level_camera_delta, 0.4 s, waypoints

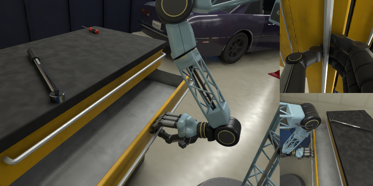R 118 560 705, -83 37 43, -33 -93 16, 0, tips 0 -9 173, 30 4 175, 0 4 175, -30 5 175. Camera 1441, 4 49 87, 100 -8 0

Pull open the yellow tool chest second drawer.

R572497462500499499500t500521488i500493497m500493497r500493497
